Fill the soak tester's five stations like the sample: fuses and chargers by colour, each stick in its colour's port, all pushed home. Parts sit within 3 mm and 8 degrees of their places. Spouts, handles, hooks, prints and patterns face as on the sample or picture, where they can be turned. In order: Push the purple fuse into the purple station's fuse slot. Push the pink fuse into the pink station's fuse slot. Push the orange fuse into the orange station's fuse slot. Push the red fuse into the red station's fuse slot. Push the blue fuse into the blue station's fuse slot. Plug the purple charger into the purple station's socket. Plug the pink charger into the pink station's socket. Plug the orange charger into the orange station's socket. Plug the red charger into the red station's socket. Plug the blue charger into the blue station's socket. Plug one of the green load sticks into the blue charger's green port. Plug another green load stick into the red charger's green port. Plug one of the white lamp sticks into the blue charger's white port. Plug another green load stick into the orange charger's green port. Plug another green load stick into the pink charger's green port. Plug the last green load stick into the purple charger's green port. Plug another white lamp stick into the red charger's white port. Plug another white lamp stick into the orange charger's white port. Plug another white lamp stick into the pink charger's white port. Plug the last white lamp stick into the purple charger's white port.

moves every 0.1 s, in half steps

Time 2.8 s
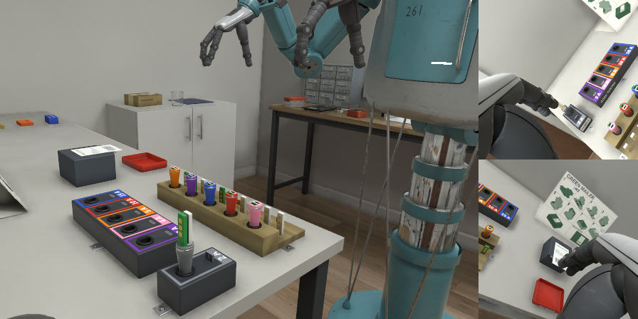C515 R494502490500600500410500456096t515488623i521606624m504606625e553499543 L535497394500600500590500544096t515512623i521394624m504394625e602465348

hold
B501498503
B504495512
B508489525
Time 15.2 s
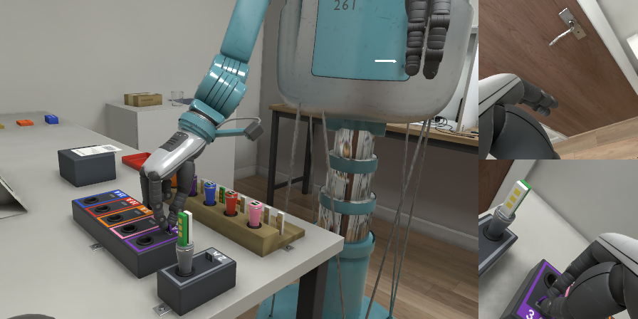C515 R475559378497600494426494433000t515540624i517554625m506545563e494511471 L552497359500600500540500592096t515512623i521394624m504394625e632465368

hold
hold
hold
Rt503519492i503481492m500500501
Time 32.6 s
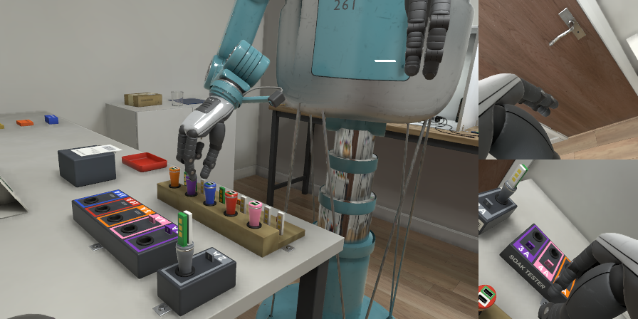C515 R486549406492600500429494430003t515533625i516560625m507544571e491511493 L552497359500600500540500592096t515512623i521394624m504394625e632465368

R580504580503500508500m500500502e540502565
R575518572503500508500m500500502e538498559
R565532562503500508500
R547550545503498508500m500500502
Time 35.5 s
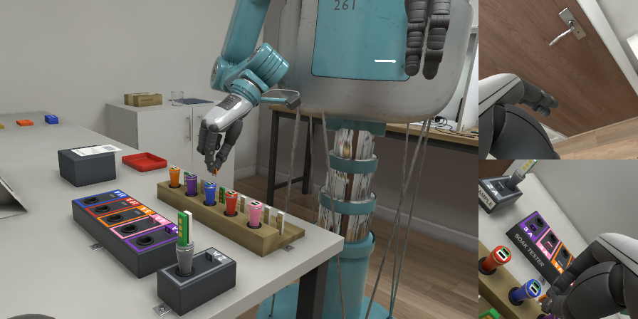C515 R488547414484599504430491429000t515542624i517555625m507544566e495511502 L552497359500600500540500592096t515512623i521394624m504394625e632465368

R403490437502500499500e448492446
R403496437502500496500m500501497
R405502441
R413506445500498497500
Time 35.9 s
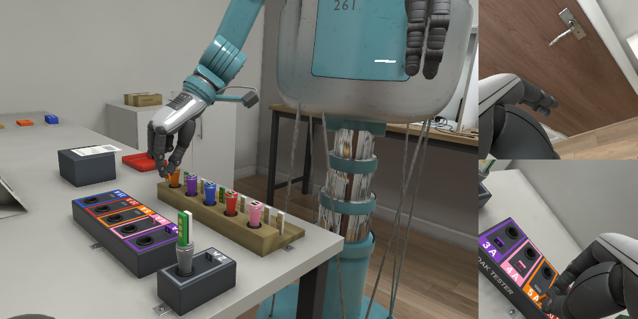C515 R468547401486599505430494429000t515542624i517555625m507545563e485509490 L551497359500600500540500592096t515512623i521394624m504394625e632465368

R431518456502498499500
R450528469502498499500
R470538482
R484540492
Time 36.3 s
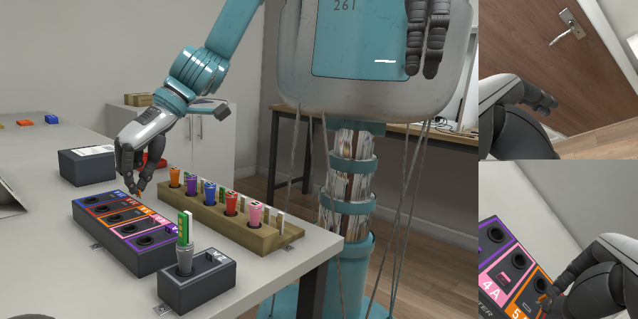C515 R458553395487599506431495428000t515542624i517555625m507545563e481508484 L551497359500600500540500592096t515512623i521394624m504394625e632465368

R495536496
R499528498
hold
R501506502
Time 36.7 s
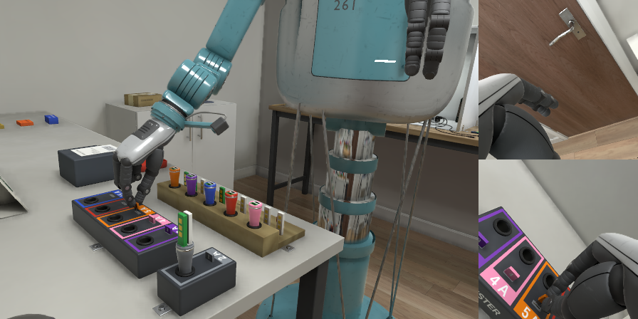C515 R458558395487599506431495428000t515542624i517555625m507545563e483508483 L552497359500600500540500592096t515512623i521394624m504394625e632465368

hold
hold
hold
R502500503490506507500
R505502506483512515500
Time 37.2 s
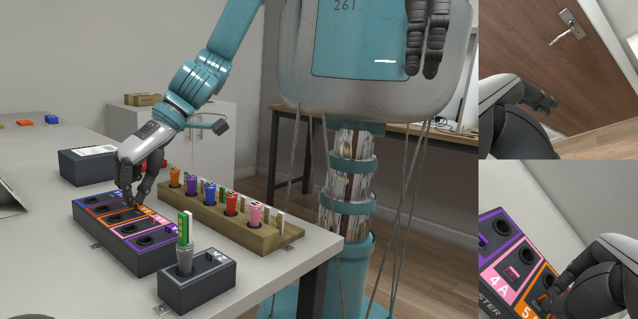C515 R458558395485599504430492429000t515542624i517555625m507545563e484509484 L551497359500600500540500592096t515512623i521394624m504394625e632465368

R505504504487510512500
R503504500494504505500
R500506500
R498506501
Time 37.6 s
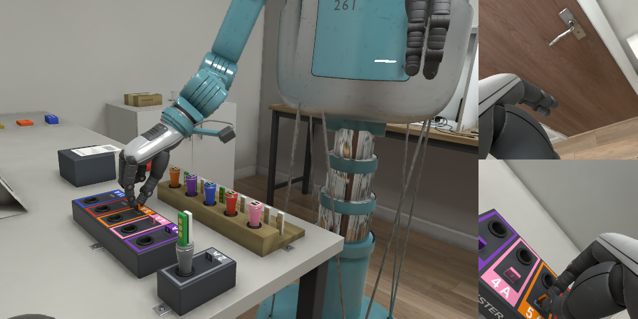C515 R459559396480598498427484433000t515542624i517555625m507545563e487510486 L552497359500600500540500592096t515512623i521394624m504394625e632465368

R500508503
hold
R501508502
hold
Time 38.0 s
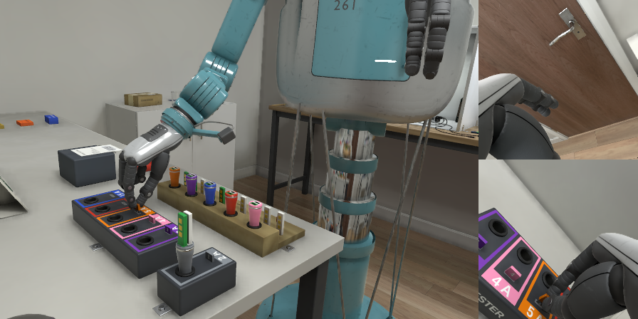C515 R459559396480598498428484433000t515542624i517556625m507545563e487510487 L552497359500600500540500592096t515512623i521394624m504394625e632465368

hold
R500506503t503510496
hold
Rt504518492i503481491m500500501
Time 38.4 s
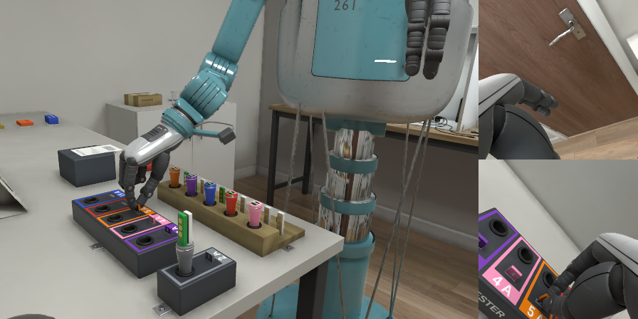C515 R459559396480598498428484433000t515542624i517556625m507545563e487510487 L552497359500600500540500592096t515512623i521394624m504394625e632465368

Rt506529485i506471484
R498508501506500495500t506531484i506469482
R497512500514500485500i505469482
R500516500515500484500t506531484m500500499
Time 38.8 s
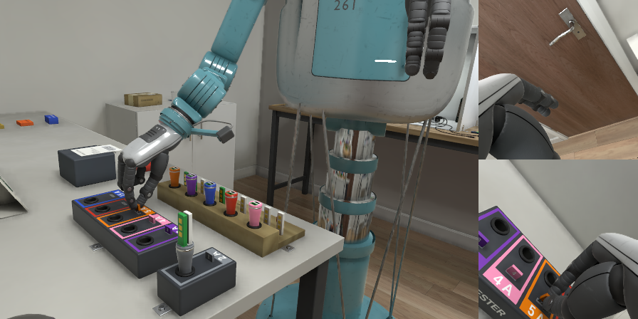C515 R459560396484599502427489433000t515543624i516555625m507545563e486510485 L552497359500600500540500592096t515512623i521394624m504394625e632465368

R501520502510500490500
R504524505
R505530506
R505532506t505531483
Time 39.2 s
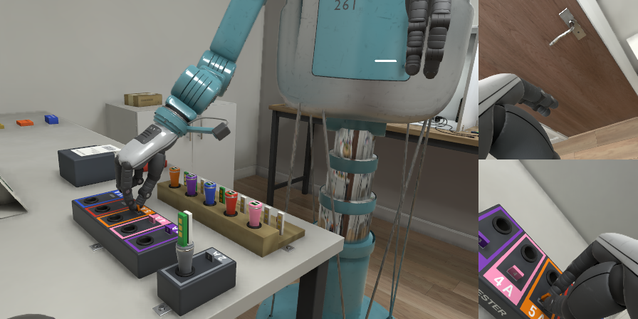C515 R458560395487599505427493432000t514544623i516555625m507545563e485509483 L552497359500600500540500592096t515512623i521394624m504394625e632465368

R506530508505500496500
hold
hold
Rt507525486
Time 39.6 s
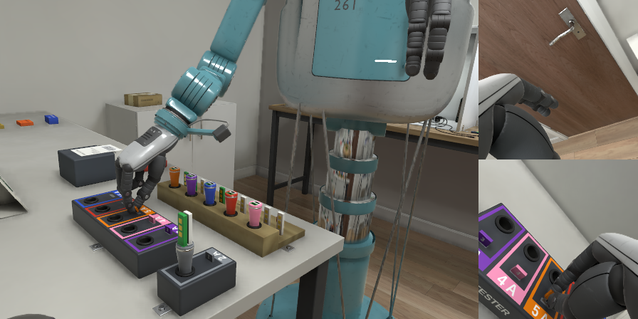C515 R459561395487599505426494432000t512549621i516559626m507545563e486510483 L552497359500600500540500592096t515512623i521394624m504394625e632465368

R503522508
R502516506
R500510503
R500504500e492496499
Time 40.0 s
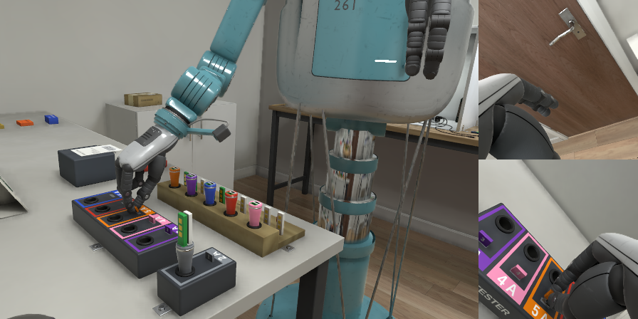C515 R459561395488599506426495432000t513549621i516559626m507545563e486510482 L552497359500600500540500592096t515512623i521394624m504394625e632465368

R500500500
R500500500
hold
hold
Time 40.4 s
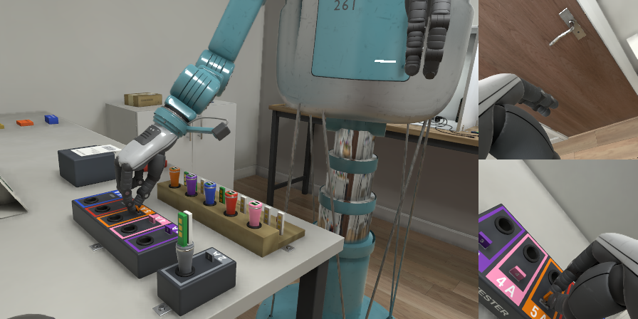C515 R459560395488599506426496432000t512548621i516558626m507545563e485509482 L552497359500600500540500592096t515512623i521394624m504394625e632465368

hold
R500498500t508520490i505472486
R500494500t511515494i503479491
R500492500t508505499i500500501
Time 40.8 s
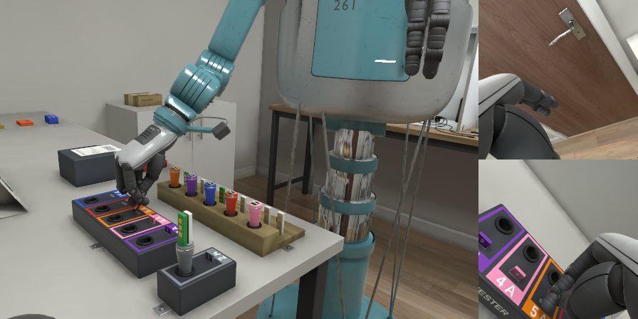C515 R459560395488599507427496432000t509555618i520537617m507546562e484509482 L552497359500600500540500592096t515512623i521394624m504394625e632465368

Rt507502500i499504503
R500500500t507502500i499504502
Rt507501501
Ri499504502
R500496500498504497500t507499501i499505502m500499501
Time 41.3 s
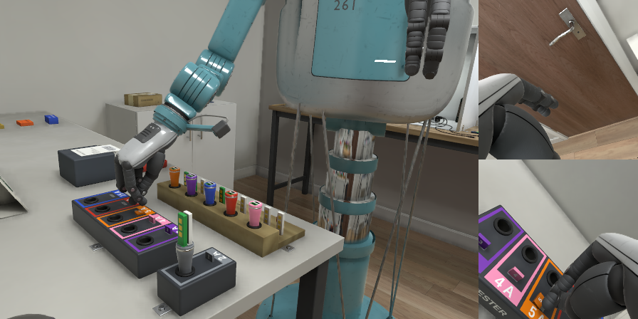C515 R459559395488599507427496432000t508553619i519540619m507546563e484509482 L552497359500600500540500592096t515512623i521394624m504394625e632465368

R498488501494514492500t507492503i498512504m500500503
R499484498491522487500t506483505i497518506m500496507
R501484494489526485500t504480505i497521507m499498510
R501490494492520489500i498520507
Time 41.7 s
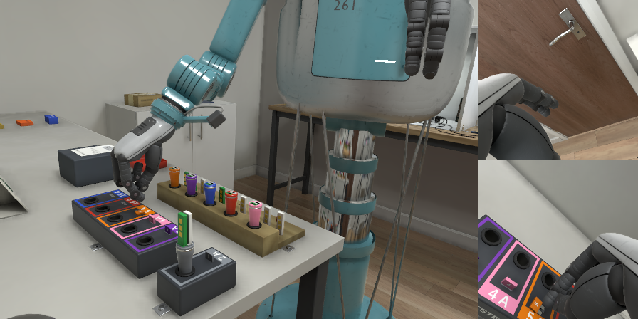C515 R459557394497600502418499443000t508546621i518546621m506543569e486510481 L552497359500600500540500592096t515512623i521394624m504394625e632465368

R500496497495510494500t505486503m500501505
Rt503495501
Rt502498500
hold
Ri499501500
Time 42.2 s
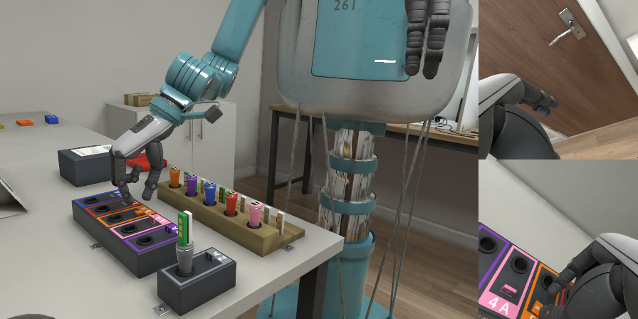C515 R459556394500600500415500447005t514532624i517561626m506544574e487510481 L552497359500600500540500592096t515512623i521394624m504394625e632465368

Rt501495501i499507501
Rt501482503i498521502
Rt501469502i499534500
Rt501464498i500535496
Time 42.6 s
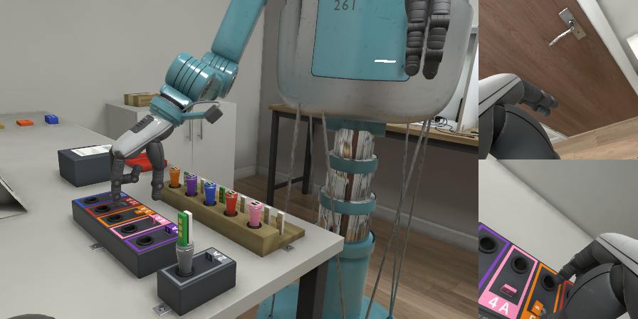C515 R459556394500600500415500447042t515509627i515589628m506544574e487510481 L552497359500600500540500592096t515512623i521394624m504394625e632465368

Rt501472496i501523495
Ri500511497
Ri500504499
hold
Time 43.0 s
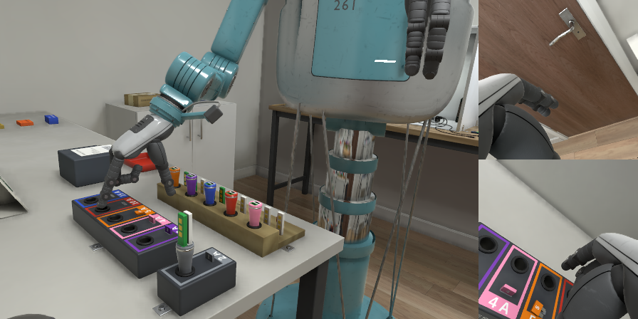C515 R459556394500600500415500447072t516488623i515606624m506544574e487510481 L552497359500600500540500592096t515512623i521394624m504394625e632465368

hold
Rt500503501i500496501
Rt500509502i500491502
Rt500511501i500488501
Rt500512500i500491499
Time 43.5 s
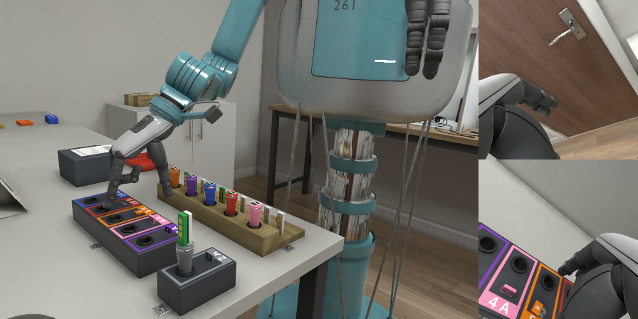C515 R459556394500600500415500447058t516496625i515595627m506544574e487510481 L552497359500600500540500592096t515512623i521394624m504394625e632465368

Rt500509497
Rt500509492i500493490
Rt500512484i500489482
Rt500510485i501490484
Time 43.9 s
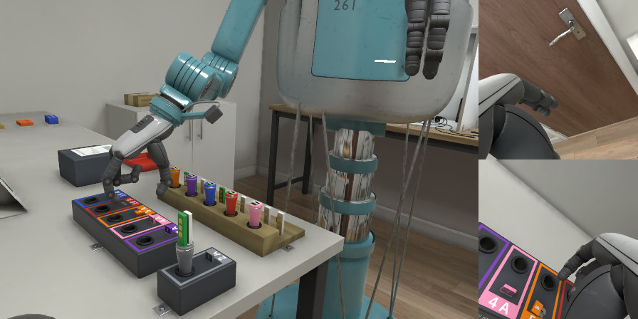C515 R459556394500600500415500447041t516508620i515584620m506544574e487510481 L552497359500600500540500592096t515512623i521394624m504394625e632465368

Rt500510490i501491492
Rt501511496i502490498
Rt501510499i501489500
Rt501509500i500495500
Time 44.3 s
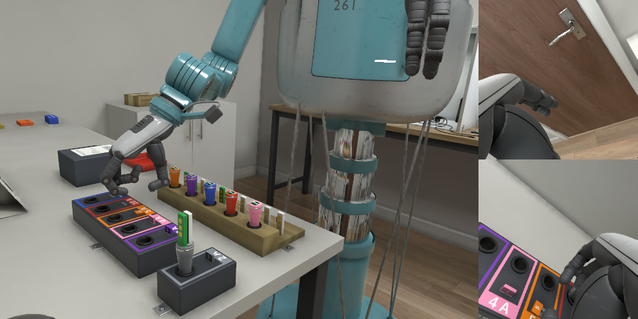C515 R459556394500600500415500447018t517523607i517569608m506544574e487510481 L552497359500600500540500592096t515512623i521394624m504394625e632465368

Rt500501500
Rt500500498i501495497m500500498
Rt500497500i500498500m499500500
Rt500502500i500499500m500500501
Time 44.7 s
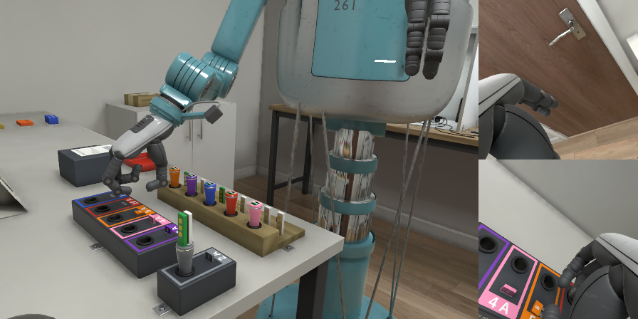C515 R459556394500600500415500447013t517525606i518565607m506544573e487510481 L552497359500600500540500592096t515512623i521394624m504394625e632465368

Rt501506499i501495499m500500499
Rt500502500i500500501m500500501
Ri500501501
R500502500t500499501m500500501
